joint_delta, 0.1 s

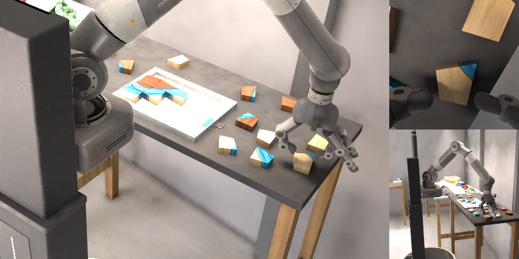R joints 38 42 -10 96 -3 50 4, 465 -415 44, 0 0 -100, 33 -94 0, 47, tips 0 -37 158, 30 124 157, 0 34 160, -30 125 157. Torso joints 770. Base. Camera -679 -729 926, 70 40 -59, 55 -83 9

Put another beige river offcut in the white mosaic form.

R500513502498506487503501t500500500i500499501m500500500r500500500 B500500500
